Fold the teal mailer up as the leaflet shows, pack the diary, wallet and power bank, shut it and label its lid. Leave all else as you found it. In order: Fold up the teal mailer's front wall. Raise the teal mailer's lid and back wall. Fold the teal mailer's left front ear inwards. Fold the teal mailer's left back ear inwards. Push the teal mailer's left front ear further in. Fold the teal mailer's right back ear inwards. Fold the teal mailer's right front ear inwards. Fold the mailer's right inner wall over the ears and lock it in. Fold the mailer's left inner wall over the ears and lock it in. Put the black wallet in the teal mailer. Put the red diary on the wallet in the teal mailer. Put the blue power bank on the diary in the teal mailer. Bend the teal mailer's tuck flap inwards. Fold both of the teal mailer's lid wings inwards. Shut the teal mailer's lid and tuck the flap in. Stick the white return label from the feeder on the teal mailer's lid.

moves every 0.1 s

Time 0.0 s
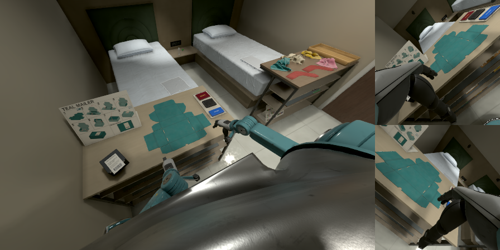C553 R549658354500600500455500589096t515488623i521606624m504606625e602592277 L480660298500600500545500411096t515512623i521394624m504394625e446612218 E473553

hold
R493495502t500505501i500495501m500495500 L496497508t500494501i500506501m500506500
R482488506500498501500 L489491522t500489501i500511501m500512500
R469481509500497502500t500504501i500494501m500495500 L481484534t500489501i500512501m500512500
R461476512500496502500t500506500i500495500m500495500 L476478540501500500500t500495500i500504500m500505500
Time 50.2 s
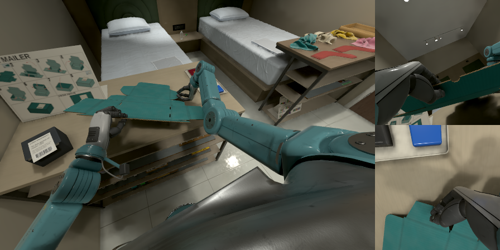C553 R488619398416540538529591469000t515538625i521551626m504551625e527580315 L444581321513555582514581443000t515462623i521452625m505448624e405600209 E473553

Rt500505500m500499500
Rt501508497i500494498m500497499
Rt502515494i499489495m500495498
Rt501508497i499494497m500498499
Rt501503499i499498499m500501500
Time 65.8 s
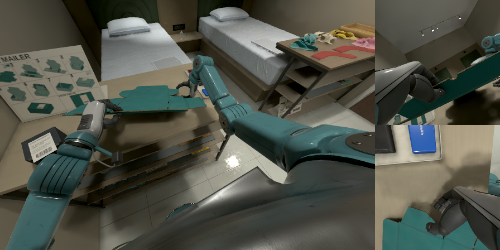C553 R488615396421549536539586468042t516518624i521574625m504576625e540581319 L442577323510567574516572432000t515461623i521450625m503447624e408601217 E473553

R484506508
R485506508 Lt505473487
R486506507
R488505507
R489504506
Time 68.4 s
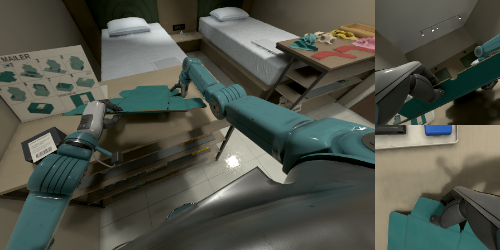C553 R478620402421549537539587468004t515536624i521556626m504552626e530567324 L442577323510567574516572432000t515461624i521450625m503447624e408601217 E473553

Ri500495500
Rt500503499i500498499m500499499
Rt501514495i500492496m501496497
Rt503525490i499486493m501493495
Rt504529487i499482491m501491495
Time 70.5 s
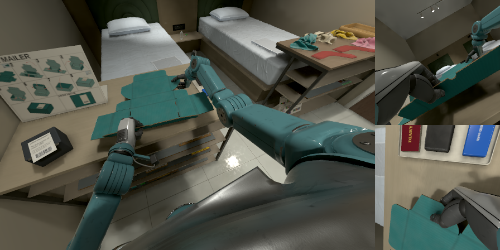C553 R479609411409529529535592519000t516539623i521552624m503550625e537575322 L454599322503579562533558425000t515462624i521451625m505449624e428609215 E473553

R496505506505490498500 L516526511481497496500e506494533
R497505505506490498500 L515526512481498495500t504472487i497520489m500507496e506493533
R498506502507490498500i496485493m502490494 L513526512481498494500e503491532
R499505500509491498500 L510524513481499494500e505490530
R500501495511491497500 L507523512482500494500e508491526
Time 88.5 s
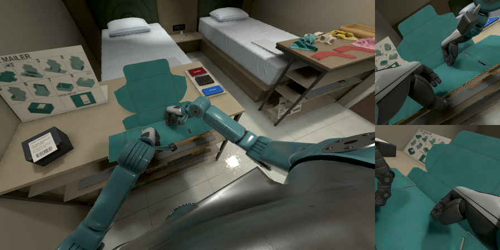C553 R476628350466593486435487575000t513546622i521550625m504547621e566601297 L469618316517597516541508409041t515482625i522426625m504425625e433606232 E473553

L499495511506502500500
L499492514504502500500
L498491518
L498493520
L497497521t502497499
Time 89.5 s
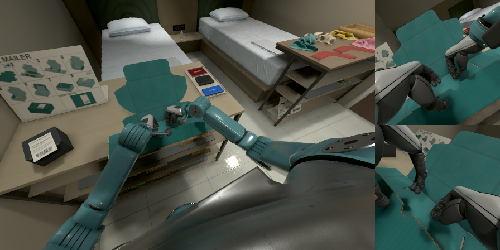C553 R476628350466593487435487575000t513546622i521550625m503547621e566601298 L465617332518596521538513408045t514485624i522426625m504425625e432602241 E473553

L498509509t503491500
R505517498 L499506505t503492499
Rm501494499 Lt503490499
hold
Lt503489499
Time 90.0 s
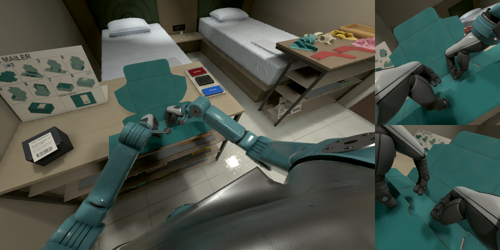C553 R476628350466593487435487575000t513546622i521550625m503547621e566601298 L464619334518596521538513408044t515484624i522426625m504425625e432602241 E473553

Rt506526487
Lt504488499
hold
L500504503t504487499
hold
Lt504487498
Lt504486498
L500504503501499500500
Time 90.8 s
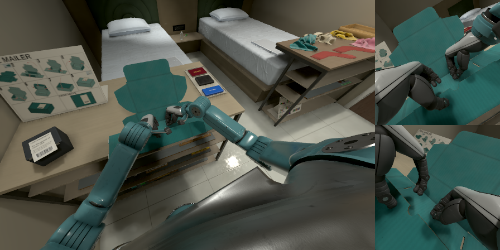C553 R476628350466593487435487575000t513547623i521550625m503547621e566601298 L464619334518596521538513408043t515484625i522426625m504425625e432602242 E473553

Lt504486498
hold
Lt504485498
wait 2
Lt504484497
hold
L502500498t505484497
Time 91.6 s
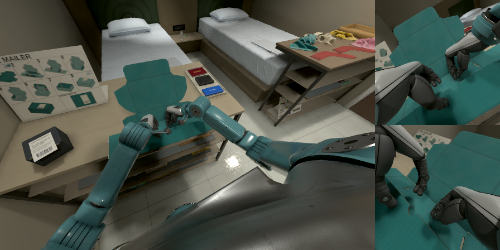C553 R476628350466593487435487575000t513547623i521550625m503547621e566601298 L465619334518596521538513408042t515483624i522426625m504425625e432602241 E473553

L505494490
L507490482t503488498e498504492
L508487478t501495499
L504482479t499499500
L498478481t498502501
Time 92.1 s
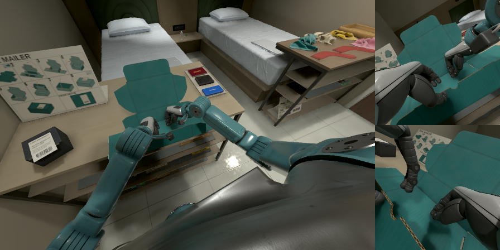C553 R476627350466593486435487575000t513547623i521550625m503547621e566601298 L468612325518596522539514409029t519470622i522426625m504425625e432603238 E473553

L492477485t498505501e489496501
L488480489t497508501e480492505
L490486494t498509501e482492506
hold
Lt499504501
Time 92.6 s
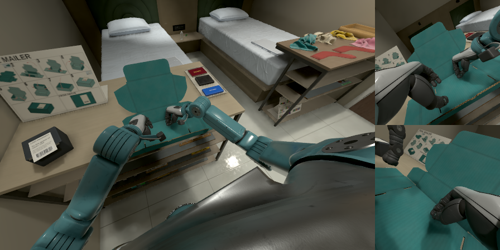C553 R476628350466593486435487575000t513547623i521550625m503547621e566601297 L463603320518596522539514409039t516479624i522426625m504425625e426601239 E473553

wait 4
L500501502
L500502503
hold
L500501502
hold
hold
hold
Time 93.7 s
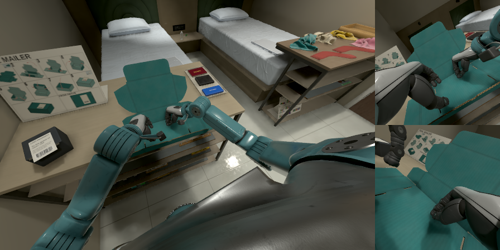C553 R476628350466593486435487575000t513547623i521550625m503547621e566601297 L463603320518596522539514409041t515481625i522426625m504425625e426601239 E473553

R504518498e501499495 L500502502e499497497
Re501494494 Le499493494
Re500490492 Le499489491
Re500488491 Le500487489
R505517498e500488492 L500501501e500487490
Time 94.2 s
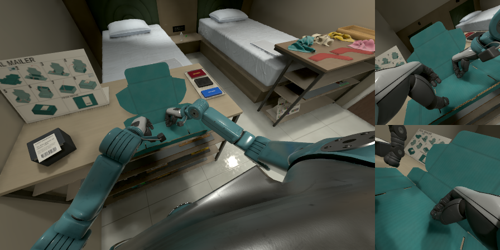C553 R475633352466593486435487575000t513547623i521550625m503547621e565602298 L462609322518596522539514409041t515481625i522426625m504425625e424603238 E473553

Re500490493 L500500501e500490492
Le500494496
hold
hold
hold
hold
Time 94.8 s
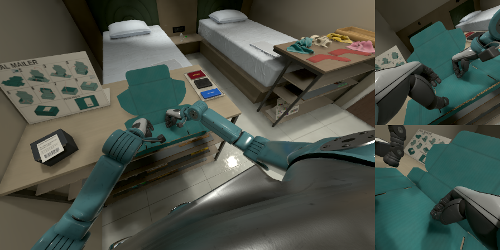C553 R474636352466593486435487575000t513547623i521550625m503547621e564602298 L462612323518596522539513409041t515481625i522426625m504425625e424602237 E473553

Le507503497
Le521509493
Le532513489
Le536512489
Le534509490
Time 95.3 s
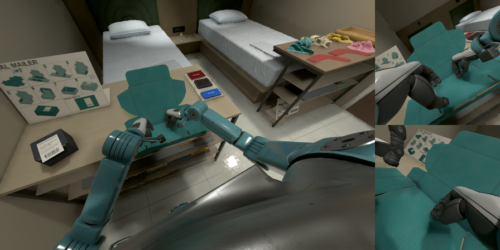C553 R474636352466593486435487575000t513547623i521550625m503547621e564602298 L462611323518596522539513409041t515481625i522426625m504425625e435606234 E473553

hold
hold
hold
L495504494502505503500e485502491
L489507485503510505500e465502481
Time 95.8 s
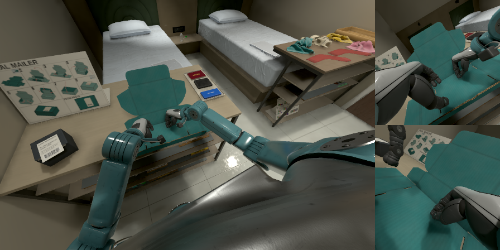C553 R474636352466593486435487575000t513547623i521550625m503547621e564602298 L461612322517596522536515408041t515481625i522426625m504425625e438608231 E473553

L484509476504513507500e452499472
L482509473505515508500e453496465
L482511471506517509500
L482511471506517508500
L482510472505517508500
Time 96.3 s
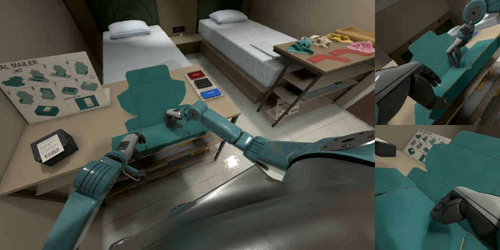C553 R474636352466593486435487575000t513547623i521550625m503547621e564602298 L453616309510596528510527404041t515481625i522426625m504425625e415606212 E473553

L482510472505516509500
L482510472505516509500
L482512472506517508500
L481517475506516508500
L483524479507514508500
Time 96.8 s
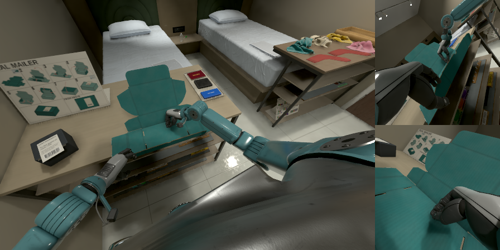C553 R474636352466593486435487575000t513547623i521550625m503547621e564602298 L443622294505593536476536410041t515481625i522426625m504425625e396592191 E473553

L488535490507509507500
L492542500508505505500
L495540506507502503500
L497533507505500502500
L499519505
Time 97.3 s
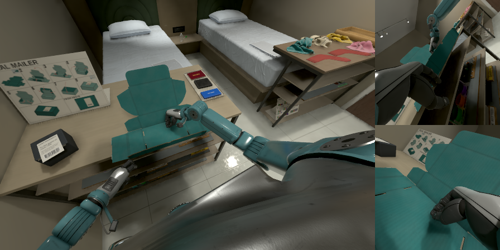C553 R474636352466593486435487575000t513547623i521550625m503547621e564602298 L437641292500588548462544419041t515481625i522426625m504425625e400593185 E473553

L500507503501500501500
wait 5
L500500502
hold
L500500501
hold
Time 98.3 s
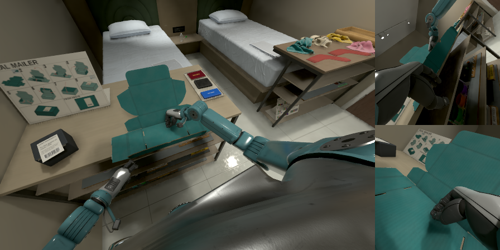C553 R474636352466593486435487575000t513547623i521550625m503547621e564602298 L437642292500587549462545419041t515481625i522426625m504425625e401594185 E473553

hold
hold
L498498508499500499500
L496495516497499499500
L495492521494499497500
L496491523492498495500
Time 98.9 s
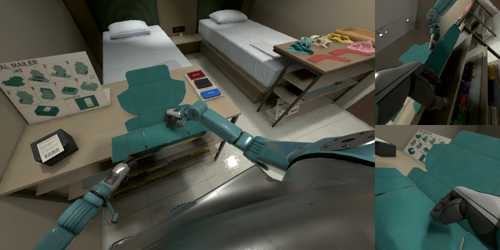C553 R474636352466593486435487575000t513547623i521550625m503547621e564602298 L436641296500589546463543418041t515481625i522426625m504425625e398593191 E473553

L496491525490497494500
L498491526488497494500
L500491528486496493500
L501491529484494492500
L504492529484492491500
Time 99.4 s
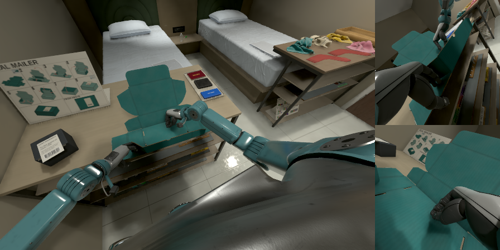C553 R474636352466593486435487575000t513547623i521550625m503547621e564602298 L435636308509596527473529408041t515481625i522426625m504425625e393591210 E473553

L507493527485491491500
L512494521487489492500m500499501e511503532
L517494515489486494500i499499500
L522495510493483496500
L523494507497482497500m500501500
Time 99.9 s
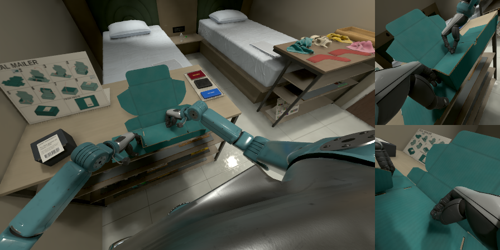C553 R474636352466593486435487575000t513547623i521550625m503547621e564602298 L443632318519598507499508400041t515482625i521426625m504424626e400594226 E473553

L520495504500484499500i500498500
L515495502501488500500
L508497502501493500500
Li501499500
hold
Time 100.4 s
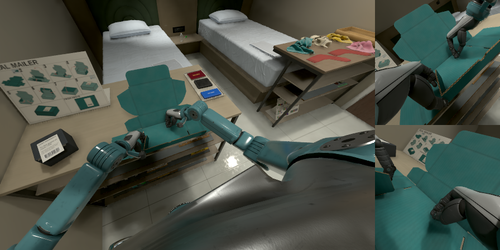C553 R474636352466593486435487575000t513547623i521550625m503547621e564602298 L449630319519598511518508402042t513482625i521424625m504425626e408599227 E473553

Lt504499499
hold
hold
L504500501499500500500t503500500i500505500m500506499
L507500502
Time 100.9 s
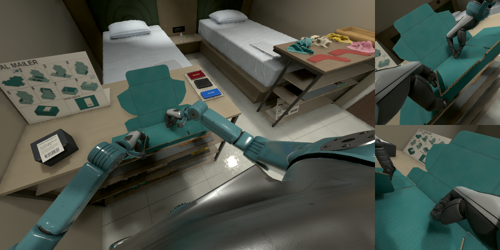C553 R474636352466593486435487575000t513547623i521550625m503547621e564602298 L449630319519598511518508402042t513483624i521425625m504426626e409599227 E473553

L509500502499499500500i500505500m500506500
L509500502499498501500t503499500i500505500m500505500
L509499502t504499501i500505500m500505500
L509499503499499500500i500505500m500505500
L510500503499499500500i500506500m500505500
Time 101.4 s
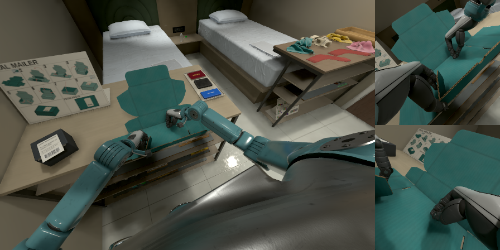C553 R475636353467593487435488575000t513546623i521550625m503546621e564602298 L453630319517598510521506402038t508488624i521433626m504436625e411600229 E473553

R503516498 L511500503499498500500i500506500m500505500
L510499503499498500500i500506500m500505500
R501516497 L510499503i500507499m500505500
L510499503499499500500i500507499m500505500
L510499503499498500500i500507500m500505500
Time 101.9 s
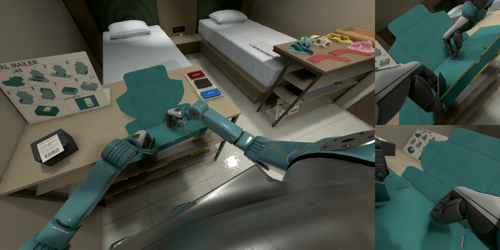C553 R475636353467594487435488575000t514547623i521550625m503545620e564601298 L456629319516598508524504403032t507490624i521441626m504444625e415601232 E473553

L510499503499498500500m500505500
Rt505525487m501496500 L509499503499498500500i500506500m500505500
Ri498480490 Lt509491500i500504498m500501499
Rt505524487 L504500504t509484499i500507497m500501498
Ri498481490m501497500 Lt509478498i499508496m500502498
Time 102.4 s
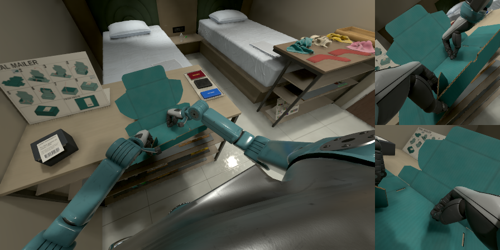C553 R476636353467594487435488575000t514547623i521550625m504545620e564601298 L458629319515599508526503404024t506488624i521448624m504449624e417601233 E473553

Rt505524488 Lt509477498i499508497m500503499
Rt505525487i498480490
Lt510480497i500507498m501505499
R499515495 L503499504t510481497i500507498
Lt508487498i500506499m500505499
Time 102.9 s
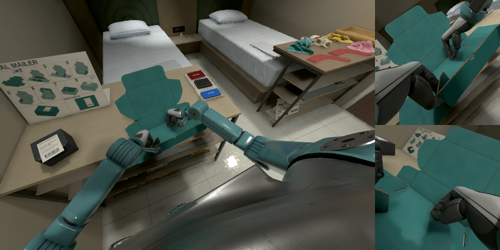C553 R475636353467594487435488575000t514548622i521551626m504545620e564601298 L458629319515599508526504404001t509471622i521456622m505455623e417601233 E473553

Li500504499m500501500
Lt507491499m500499500
Lt504492498
hold
Lt502502502i500492503m500496502
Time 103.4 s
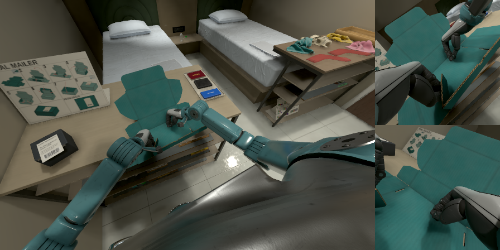C553 R475636353467593487435488575000t514548622i521551626m504545620e564601298 L459629319516598508526504404000t513464622i521457623m505454623e418601233 E473553

Lt502500503
Lt502499502
Lt501496501
Lt501494500
hold
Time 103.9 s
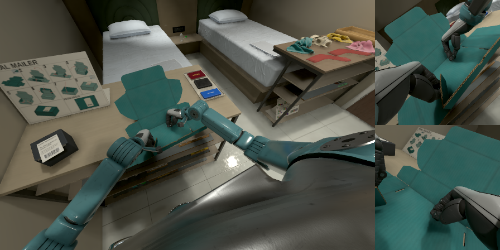C553 R475636353467593487435488575000t514548622i521551626m504545620e564601298 L459629319515598508526504404000t515462624i521450625m505450625e417601233 E473553

L499501500t500494500
Lt501495498i500504498m500501499
Lt501489496i499508497m500503499
L500502501t502484494i499511496m500505498
Lt502485494i499510496
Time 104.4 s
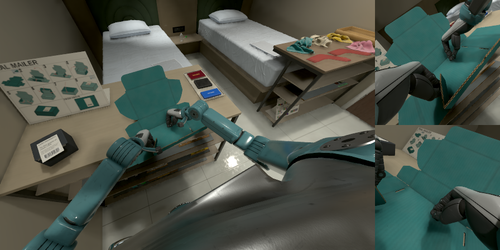C553 R475636353467593487435488575000t514548622i521551626m504545620e564601298 L459629319515598508526504404000t515458624i522450625m504451625e417601233 E473553

hold
hold
Lt501495498i499505498m500501499
Lt501499499i499501499m500499500
Lt501499499
hold
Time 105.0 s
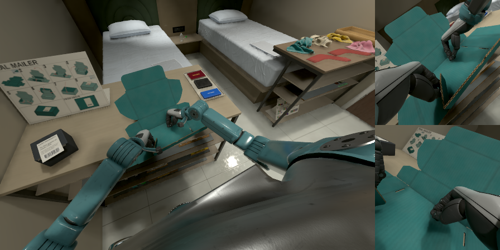C553 R475636353467593487435488575000t514548622i521551626m504545620e564601298 L459629319515598508526504404000t515459624i521449625m504451625e417601233 E473553

hold
Lm500501500
Lt500501500i500498501m500497501
Lt500513501i501486502m500488501
Lt500524501i501473502m500477502
Lt500524500i501474500m500477500
Lt501520500i499484498m500486499
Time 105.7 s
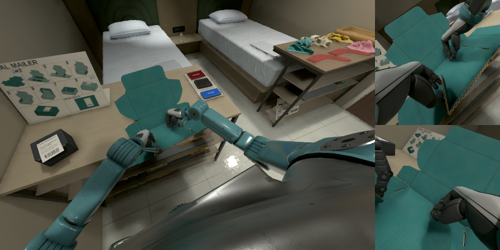C553 R475636353467593487435488575000t514548622i521551626m504545620e564601298 L459629319515598508526504404035t513478624i522426627m504430626e417601233 E473553

L500502500t502513499i499495498m500491499
Lt503509500
hold
L500501501t504504500
Lt504502500
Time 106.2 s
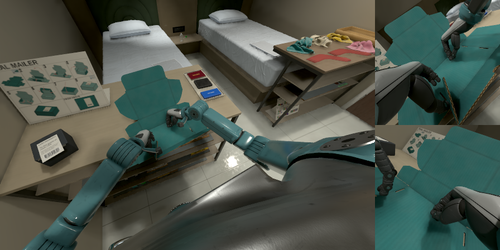C553 R475636353467594487435488575000t514548622i521551626m504545620e564601298 L459629319515598508526504403053t513490624i521421625m504421625e417602233 E473553

hold
Lt504500501
L500497502t504499501
L499490504500500499500
L497484506500500497500t504498500
L494482506500501495500t503498500
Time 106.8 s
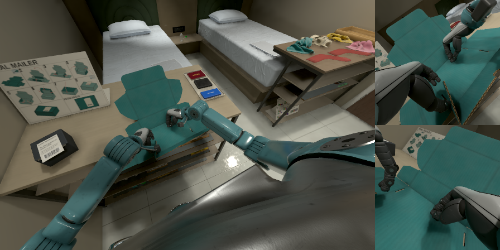C553 R475636353467593487435488575000t514548622i521551626m504545620e564601298 L458626320517598508526503403053t516489624i521421625m504421625e417601234 E473553

L490479504501503490500t502497500
L484475504502504486500
L475478507504502484500t500498500
L468486511507498484500t498499500
L462496513510494485500
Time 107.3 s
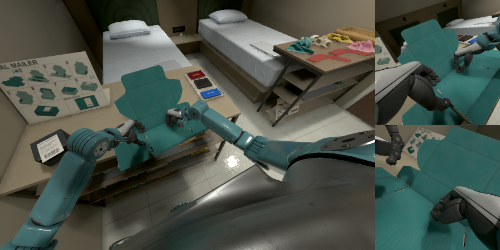C553 R475636353467593487435488575000t514548622i521551626m504545620e564601298 L451615322537592511523503403050t518486624i521421625m504421625e408598230 E473553

L460502514511491486500t498500500
L460505515511490487500
L460506515511489487500
L460506514511489487500
L460506514511489488500
